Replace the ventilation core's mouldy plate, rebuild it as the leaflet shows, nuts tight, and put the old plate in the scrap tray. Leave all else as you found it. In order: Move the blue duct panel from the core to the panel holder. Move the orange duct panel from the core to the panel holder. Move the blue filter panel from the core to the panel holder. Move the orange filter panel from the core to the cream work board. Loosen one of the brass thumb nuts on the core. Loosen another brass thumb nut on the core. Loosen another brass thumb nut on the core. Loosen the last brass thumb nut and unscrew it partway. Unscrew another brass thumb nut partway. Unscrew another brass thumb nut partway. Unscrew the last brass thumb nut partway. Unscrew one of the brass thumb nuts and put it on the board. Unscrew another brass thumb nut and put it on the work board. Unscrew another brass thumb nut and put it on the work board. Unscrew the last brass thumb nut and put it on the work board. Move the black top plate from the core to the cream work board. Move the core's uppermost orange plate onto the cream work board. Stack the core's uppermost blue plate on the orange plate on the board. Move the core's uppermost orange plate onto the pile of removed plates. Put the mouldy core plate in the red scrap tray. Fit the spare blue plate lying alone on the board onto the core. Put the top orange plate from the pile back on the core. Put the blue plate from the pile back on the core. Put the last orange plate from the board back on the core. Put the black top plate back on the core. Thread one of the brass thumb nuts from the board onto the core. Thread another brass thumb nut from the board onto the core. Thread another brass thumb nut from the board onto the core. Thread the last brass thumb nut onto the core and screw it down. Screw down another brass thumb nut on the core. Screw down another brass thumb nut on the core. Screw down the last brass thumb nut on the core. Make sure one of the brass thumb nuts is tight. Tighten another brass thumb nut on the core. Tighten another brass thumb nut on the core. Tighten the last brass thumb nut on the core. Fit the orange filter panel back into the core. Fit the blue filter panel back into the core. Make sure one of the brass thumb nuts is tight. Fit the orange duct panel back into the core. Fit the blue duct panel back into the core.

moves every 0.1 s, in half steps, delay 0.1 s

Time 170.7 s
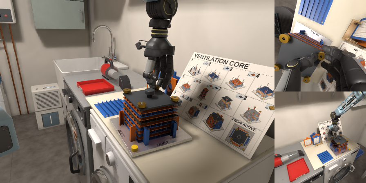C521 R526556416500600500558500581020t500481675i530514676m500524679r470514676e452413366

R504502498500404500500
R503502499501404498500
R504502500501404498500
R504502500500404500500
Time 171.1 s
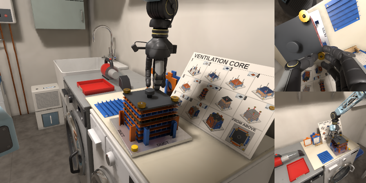C521 R526556416500600500491500600020t500481675i530514676m500524679r470513676e456413360

R503502502500404500500
R502502501500404500500
R502502501500404500500
R501502503500404500500
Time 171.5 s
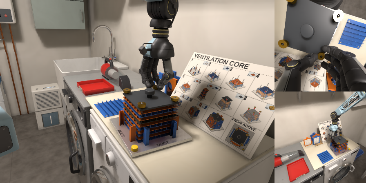C521 R527556416500600500428500569020t500481675i530514676m500524679r470513676e461414355

R501502503500404500500
R499502502500404500500
R499502502500404500500
R499502502500404500500
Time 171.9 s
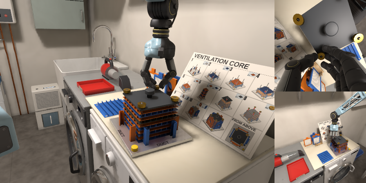C521 R527556417500600500400500506020t500481675i530514676m500524679r470513676e466415349

R497502501500404500500
R497502501500404500500
R498502499500414500500
R498502499500450500500
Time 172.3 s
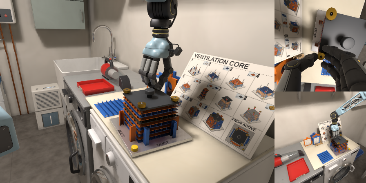C521 R527556417500600500421500439019t500481675i530514676m500524679r470513676e471418343

hold
hold
R498496499t500507498m500488496
R498486499t500503499m500494498
